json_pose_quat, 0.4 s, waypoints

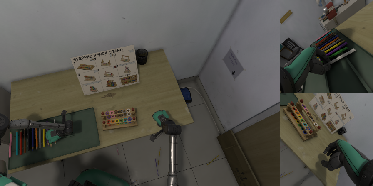R 607 -219 899, 10 -7 -99, 62 78 1, 24, tips 15 27 124, 21 66 125, 4 66 126, -13 67 122, -28 69 110. L 317 366 773, -5 21 -98, 59 -78 -20, 6, tips 15 -36 124, 24 -57 126, 6 -58 126, -10 -40 61, -21 -40 55. Base. Camera 271 -228 1937, 41 16 -90, 37 -93 1
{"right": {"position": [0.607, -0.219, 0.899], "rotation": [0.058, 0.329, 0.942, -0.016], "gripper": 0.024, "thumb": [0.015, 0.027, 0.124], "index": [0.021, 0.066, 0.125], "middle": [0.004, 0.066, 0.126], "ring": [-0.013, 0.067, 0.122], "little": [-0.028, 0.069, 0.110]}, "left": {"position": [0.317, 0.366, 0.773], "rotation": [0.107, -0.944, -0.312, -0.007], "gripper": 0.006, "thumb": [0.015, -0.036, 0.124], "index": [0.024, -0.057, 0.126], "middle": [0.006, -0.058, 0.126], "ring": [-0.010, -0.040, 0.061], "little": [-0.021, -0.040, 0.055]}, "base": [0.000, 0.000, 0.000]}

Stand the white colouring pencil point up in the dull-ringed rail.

{"right": {"position": [0.607, -0.219, 0.900], "thumb": [0.016, 0.027, 0.124], "ring": [-0.012, 0.066, 0.122]}, "left": {"position": [0.328, 0.352, 0.822], "rotation": [0.074, -0.935, -0.345, -0.038], "gripper": 0.000, "thumb": [0.016, -0.046, 0.122], "index": [0.023, -0.051, 0.124], "middle": [0.006, -0.053, 0.124], "ring": [-0.010, -0.042, 0.058], "little": [-0.021, -0.041, 0.052]}}
